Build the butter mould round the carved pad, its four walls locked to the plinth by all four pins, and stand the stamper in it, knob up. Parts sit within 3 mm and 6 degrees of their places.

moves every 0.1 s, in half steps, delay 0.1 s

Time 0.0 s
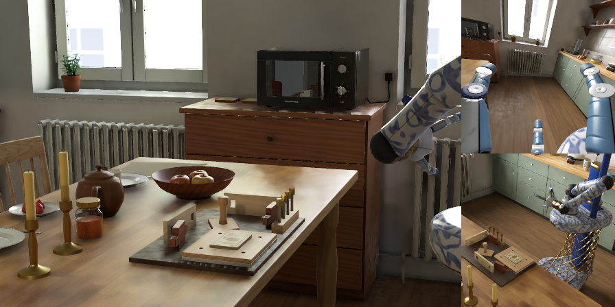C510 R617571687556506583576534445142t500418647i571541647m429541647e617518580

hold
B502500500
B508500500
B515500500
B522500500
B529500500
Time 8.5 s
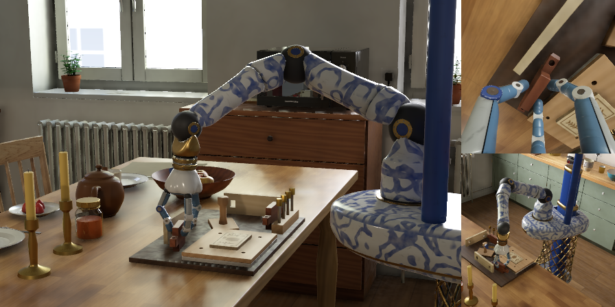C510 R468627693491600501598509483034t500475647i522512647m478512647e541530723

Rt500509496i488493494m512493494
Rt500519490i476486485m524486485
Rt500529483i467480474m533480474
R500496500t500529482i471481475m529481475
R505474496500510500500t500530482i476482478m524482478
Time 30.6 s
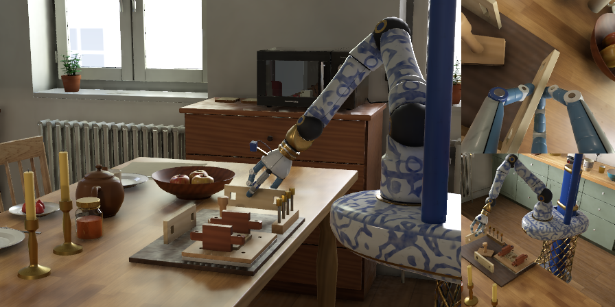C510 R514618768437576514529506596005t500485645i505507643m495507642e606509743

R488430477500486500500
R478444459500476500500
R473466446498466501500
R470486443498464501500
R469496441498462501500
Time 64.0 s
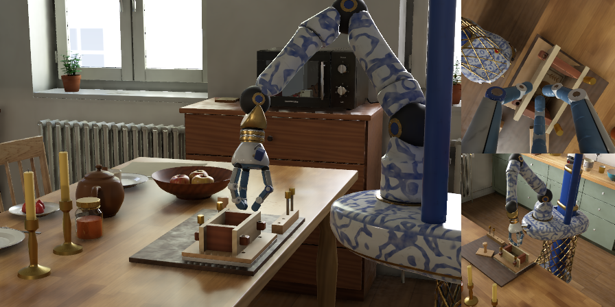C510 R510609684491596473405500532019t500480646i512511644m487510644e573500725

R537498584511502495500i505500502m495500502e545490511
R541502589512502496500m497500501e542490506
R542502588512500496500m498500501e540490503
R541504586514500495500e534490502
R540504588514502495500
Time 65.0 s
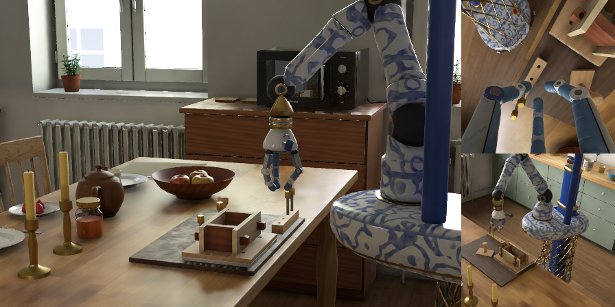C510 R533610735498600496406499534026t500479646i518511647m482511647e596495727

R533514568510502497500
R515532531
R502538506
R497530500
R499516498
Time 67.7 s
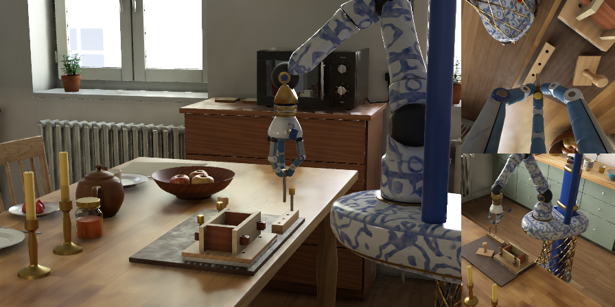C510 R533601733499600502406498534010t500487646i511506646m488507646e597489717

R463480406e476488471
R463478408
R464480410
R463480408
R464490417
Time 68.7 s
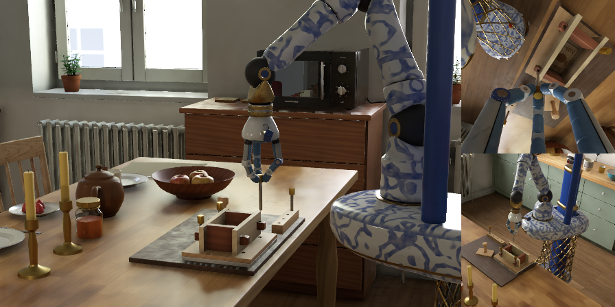C510 R517596695499600501406499535010t500487646i511506646m488507646e583487708

hold
R500508500
R500518500
R498524501500500503500
R498524501
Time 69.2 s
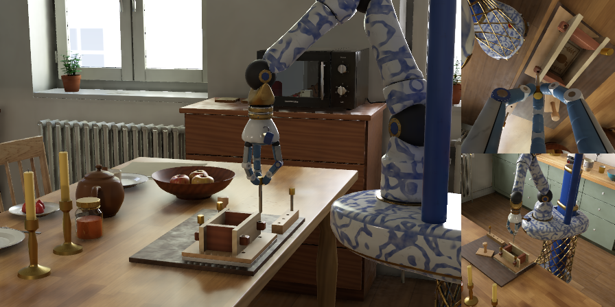C510 R517599695499600501406498535010t500487646i511506646m488507646e582488709

R500518500500500500500
R500514500e489508513
R500512500e493508510
R500510500
R499506498
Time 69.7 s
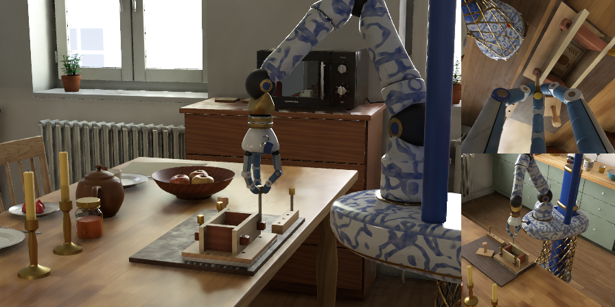C510 R517604695498600501406498534010t500487646i511506646m488507646e579490711

R500502500
hold
hold
R500512500
R501526502
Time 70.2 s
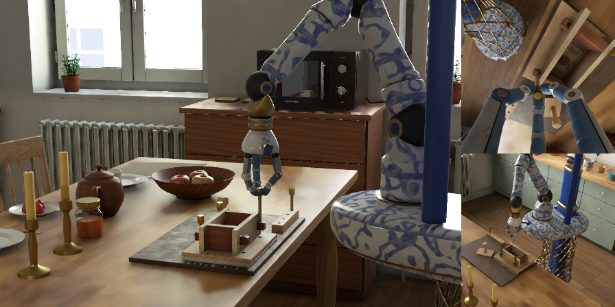C510 R517604695498600501406498534010t500487646i511506646m488507646e579490711

R501532502m519488487
R500530500501500502500
R500524500
R501516502
R503514500
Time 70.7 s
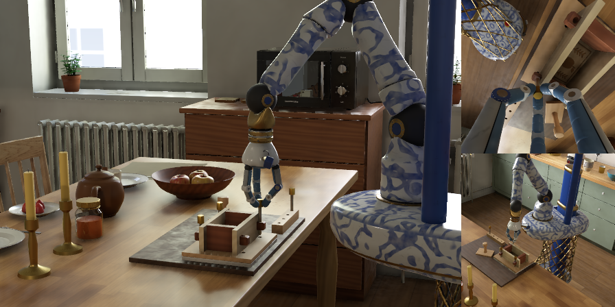C510 R517612695498600501406498534010t500487646i511506646m488507646e574493713

R501514502
R500510500
R500506500
R500504500
hold
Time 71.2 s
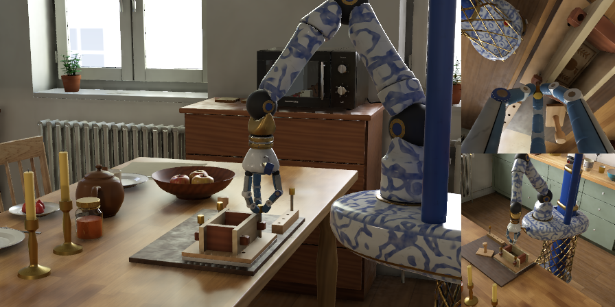C510 R517615695498600501406497534010t500487646i511506646m488507646e572494714

hold
Rt500511494i485492491m515491491
Rt500504498i495497497m505497497
Rt500499500i501500500m499500500
Rt500499500i501501500m499501500
Rt500498500i501501500m499501500
Rt500498500i502501500m498501500
Rt500494500i506503500m495503500
Ri506503500m495503500
Rm497502500
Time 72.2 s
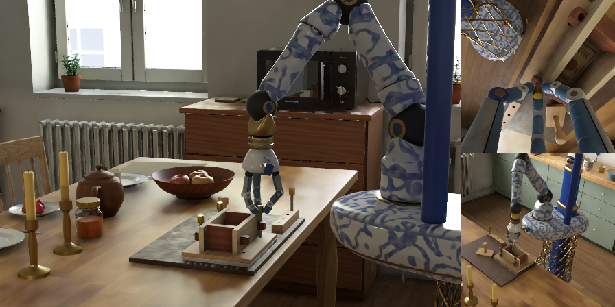C510 R517616695498600501406497534018t500483646i514508646m485509646e572494714

Rt500498500
R500494500i501501500
R501468502
R503440508502502499500
R513438528502508499500e553476491
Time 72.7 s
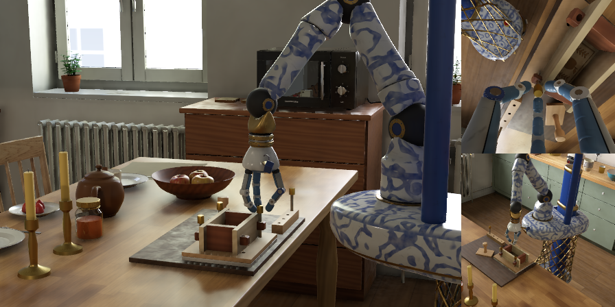C510 R517611696498600501406497535027t500478646i519511646m482511646e576491712

R521450552499514498500
R530478575497518500500
R535504588499522498500
R539514593500524497500
R536514593500524500500
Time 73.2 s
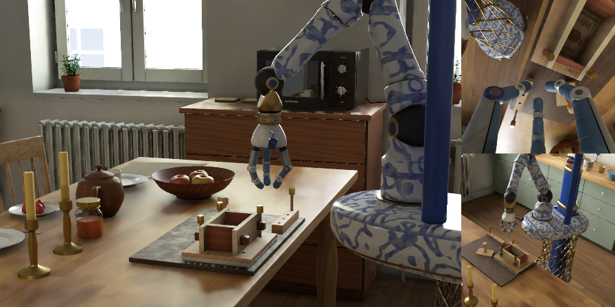C510 R525604714499600501413498549027t500478646i519511646m482511646e588489714

R536514593500524500500
R537516592502524499500e522512533
R539516593502524499500
R539514593502524499500
R537516592502522499500
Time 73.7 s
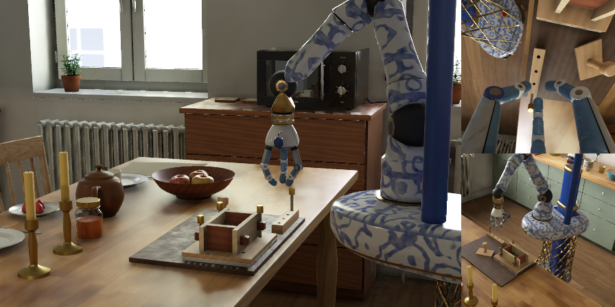C510 R535608739499600501427499568027t500478646i519511646m482511646e595492723

R536518586502522499500
R521530552502514499500
R506540515
R500536500
R499522498
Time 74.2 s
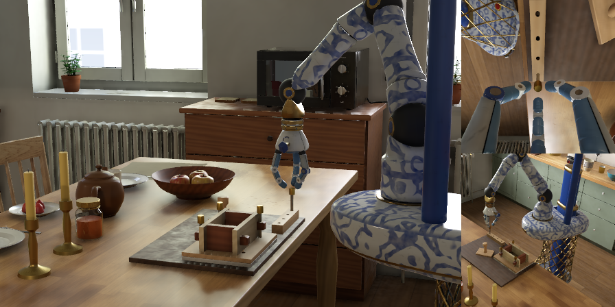C510 R541615754500600501436499577027t500478646i519511646m482511646e595496729

R499510498
hold
R500500500
hold
Rt500502500i498499500m502499500
Rt500504500i496498500m504498500
Rt500504500
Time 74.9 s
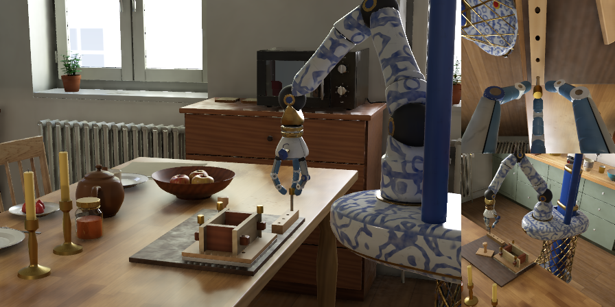C510 R541618754500600501436499577026t500479646i519511646m482510646e594498731

Rt500504500i496498500m504498500
Rt500504500i496498500m504498500
Rt500504500i496498500m504498500
Rt500504500i496497500m504497500
Rt500499500i499499500m501499500
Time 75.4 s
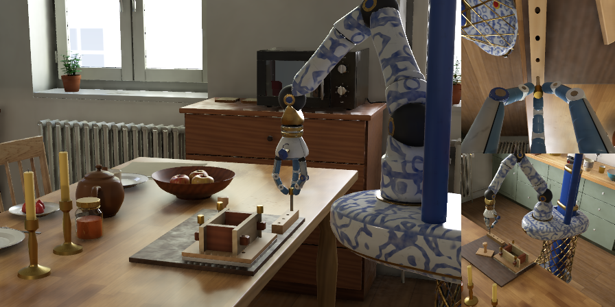C510 R541618754500600501436499577014t500485647i513508647m487508647e594498731

Rt500505497i492495495m508495495
Rt500512493i485491490m515491490
R500496500t500517491i480489487m520489487
R500468500i482490488m518490488e517490490
R499440496t500515492
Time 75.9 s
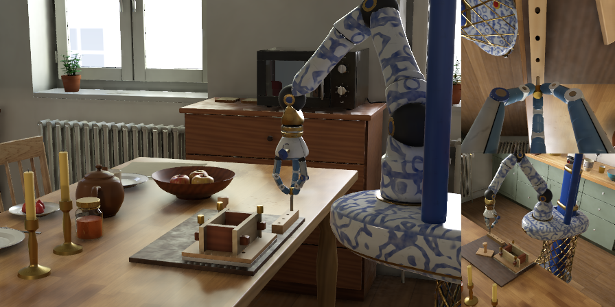C510 R541617754500600501436499576010t500486646i511507646m489506646e595497730

R495428484498496501500
R487432465498492501500m518489488
R475448436499486498500
R465468412499480498500
R462476401500478500500
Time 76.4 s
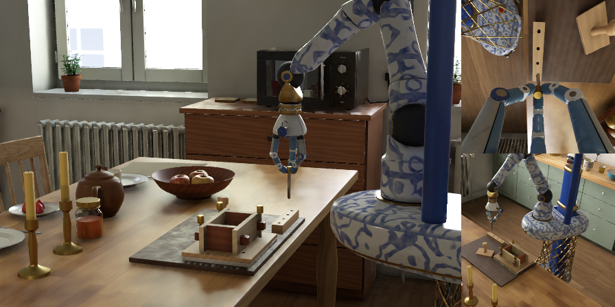C510 R537601743500600502430499571010t500487646i511507646m489506646e597488716

R461476400500478500500e487484462
R461476400497476500500
R462476401497476500500
R463476398497478500500
R461476400498478501500
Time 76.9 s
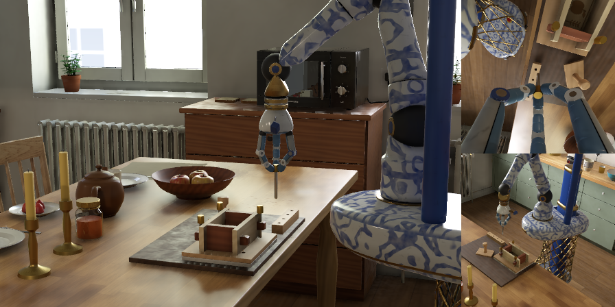C510 R527595719500600502417499556010t500487646i511507646m489506646e593485708

R461478400498476501500
R461478400497476500500e472504496
R460476398497478500500e467508502
R462476401500478500500e462508498
R461476400498478501500
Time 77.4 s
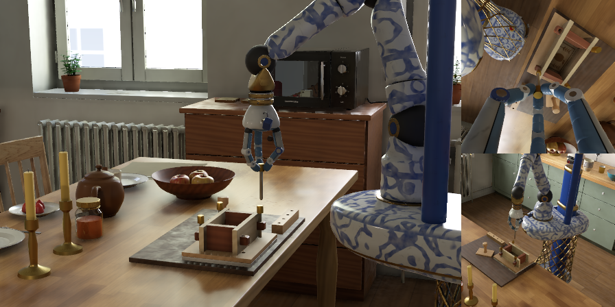C510 R517588691500600501407499537010t500487646i511507646m489506646e586485703

R463482406498478501500
R468506419498480501500
R474532435498486501500
R486552463498492501500
R495558486
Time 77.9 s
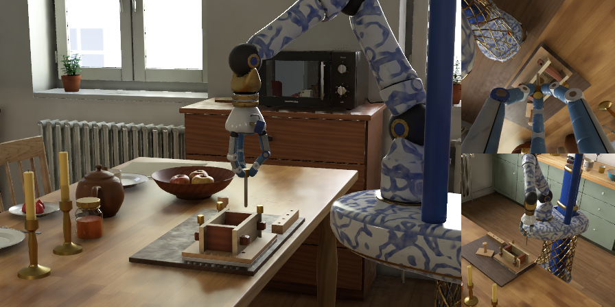C510 R507590666499600501402499518010t500487646i511507646m489506646e569491702

R500538497i483488488
hold
R501500502500500500500
hold
hold
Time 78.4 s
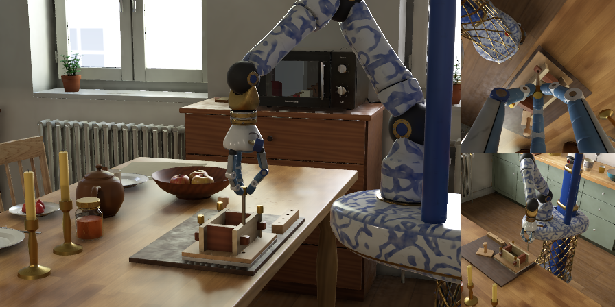C510 R507596665499600501402499517010t500486646i511506646m489506646e566492702

R500508503
R498516504499500498500e487512512
R497522502
R498524501
R500520500
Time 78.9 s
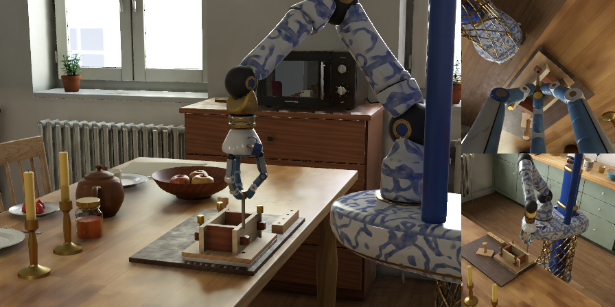C510 R506600666500600500402500517010t500486646i511506646m489506646e564494704

R500514500
R498512501
R500510500
R500506500
hold
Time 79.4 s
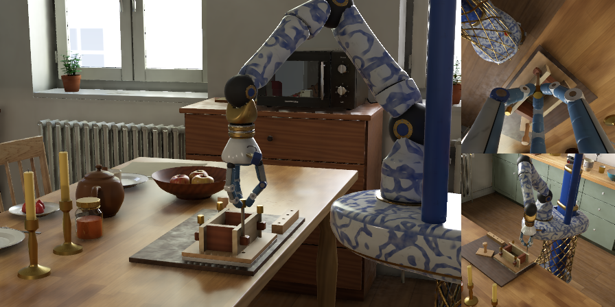C510 R506604666500600500402500517010t500486646i511506646m489506646e561496704

hold
R500514500
R502528499
R500532500
R502528499
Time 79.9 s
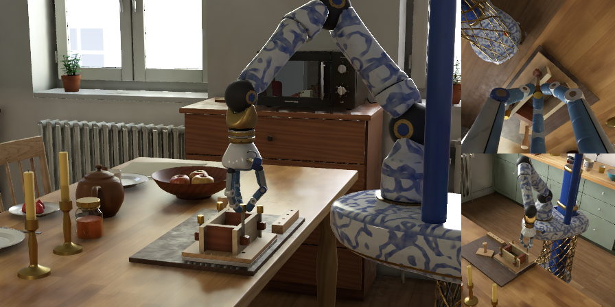C510 R506608666500600500402500517010t500486646i511506646m489506646e559497704

R503524500
R500518500m517488488
R500512500
R500512500
R500510500
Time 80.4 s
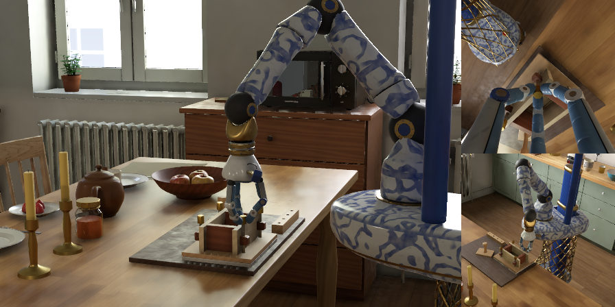C510 R506614665500600500402500517010t500486646i511506646m489506646e555500704

R500508500
hold
hold
hold
Rt500511494i487492492m513492492
R500502500t500504499i495497498m505497498
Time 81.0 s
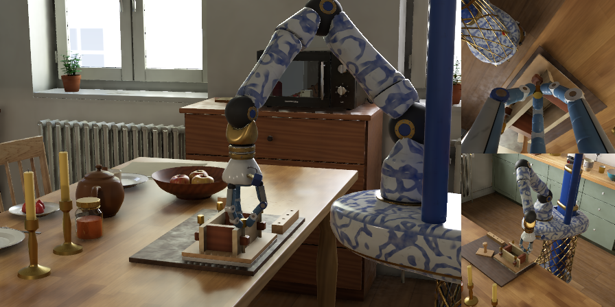C510 R506615665500600500402500517012t500485646i512507646m488506646e555500704

Rt500499500i501500500m499500500
Rt500499500i501501500m499501500
Rt500498500i501501500m498501500
Rt500498500i502501500
Rt500494500i505503500m494503500
Rt500489500i511506500m489506500
Rm490506500
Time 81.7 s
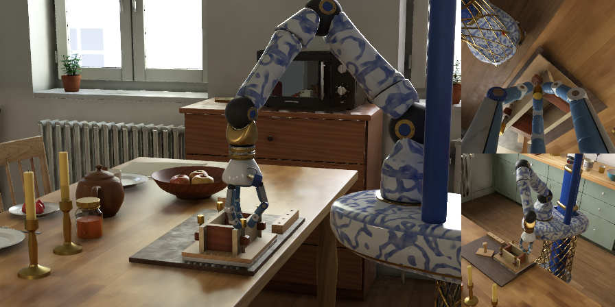C510 R506616665500600500402500517024t500479646i517510646m483509646e555500704

Rt500493500
hold
hold
R500494503
R498468511500502500500
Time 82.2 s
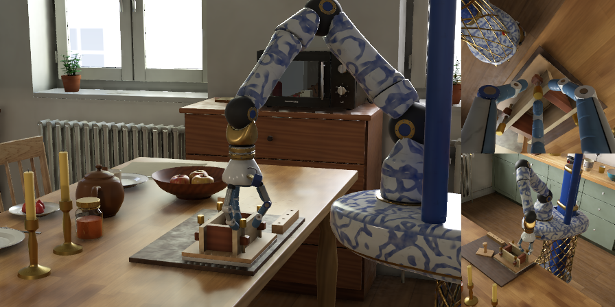C510 R506616665500600500402500517039t500472646i524514646m476513646e555500704

R497446522500508500500e535480514
R492454553500516500500
R485478581500522500500
R483492595500526500500
R482496597500528500500
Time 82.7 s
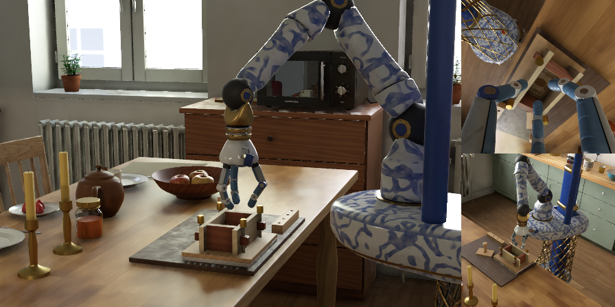C510 R504606679499600500405499530040t500472646i524514646m476514646e562497708

R483498595500528500500
R483498595502528499500
R482498597503528500500e509512533
R484498596501528502500
R484498596501528502500
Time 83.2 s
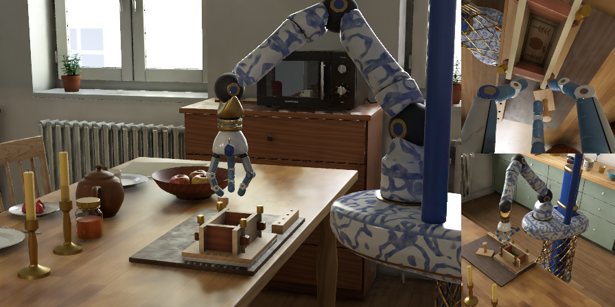C510 R499606706499600500416500555040t500472646i524514646m476514646e566499717

R481498593501528502500
R483498595501528502500
R485502591502526499500
R487522567502518499500
R491540539501510502500
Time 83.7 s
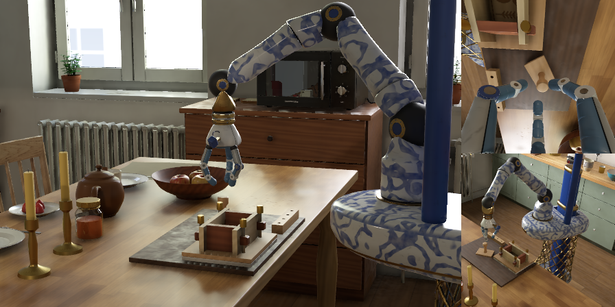C510 R494606731500600500433500574040t500472646i524514646m476514646e566504725

R496528518501506502500
R501508504
hold
hold
R499508498
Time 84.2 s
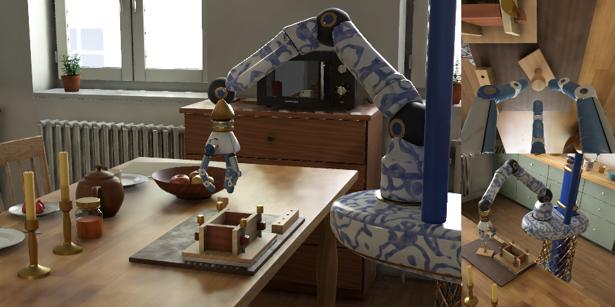C510 R494611735499600500436499577040t500472646i524514646m476514646e564508728

R499520498
R500530500e493514510
R501534502501498502500e493516510
R500526500e495512506
R500516497
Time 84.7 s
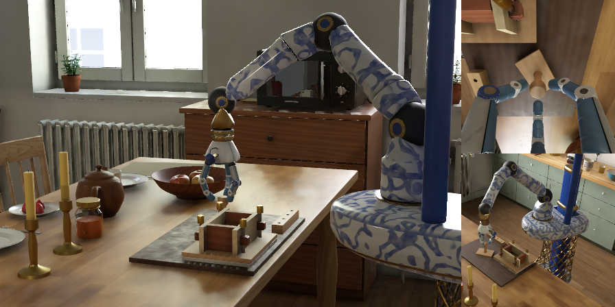C510 R494619735499600501435499576040t500472646i524514646m476514646e562511730

R502508499
hold
hold
R500498500
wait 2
Rt500504500i497498500m503498500
hold
Rt500504500i497498500
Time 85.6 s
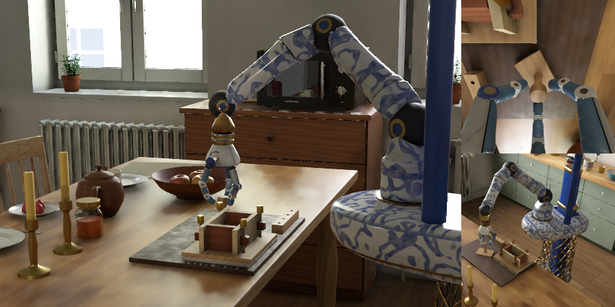C510 R494620735499600501435499576039t500472646i524514646m476513646e562512730

Rt500504500i496498500m503498500
Rt500504500m503498500
Rt500504500i497498500m503498500
Rt500504500i496498500m504498500
Rt500502500m499501500
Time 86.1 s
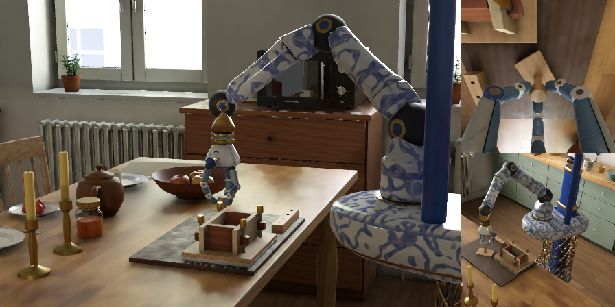C510 R494619735499600501435499576026t500480647i519510647m481511647e562512730

Rt500502499i497499499m503498499
Rt500508497i490494495m511494495
Rt500511495i486492493m516491493
hold
R500480500m514492493
R500448500
R500426500
R502418499t500511495i486493493
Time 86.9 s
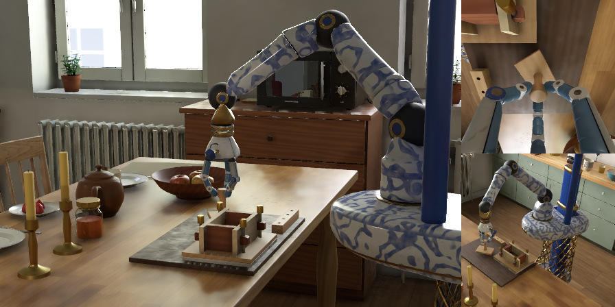C510 R494610735498600501435498576024t500481646i517510646m482510646e565507728

R502418489500504500500t500512494i484492491m516491491
R504422472500510500500t500514493i482490490m518489490e524466475
R508434447497516502500i482490489m519489489e525464467
R512452419495524504500e526458454
R515468402496530505500
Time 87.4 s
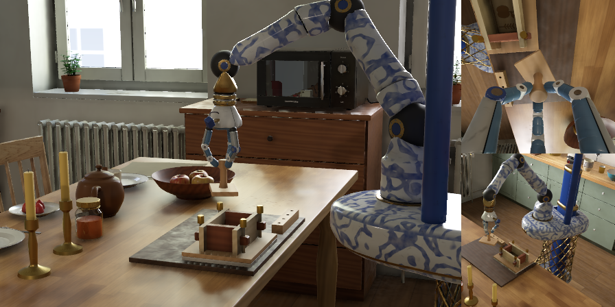C510 R495591723496600500445498584023t500481646i517510645m482510646e572496718

R515474395495530506500
R516476397495530506500
R517476395495532506500
R515486399495530506500
R514504408494526505500
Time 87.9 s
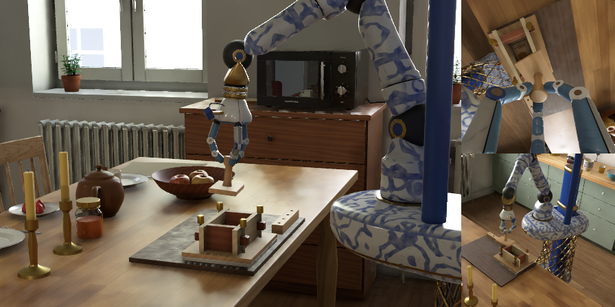C510 R499586697490599499470498595023t500481646i517510645m482510646e578488704

R510528436495520504500
R505550466
R501548487498504501500
R500524497
hold
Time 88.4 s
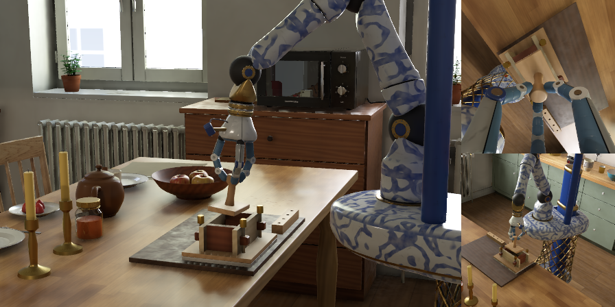C510 R501595685487599498482500598023t500481646i517510645m482510646e576487699

hold
hold
hold
R500508500500496500500
R502518499500494497500
R502518499e488508514
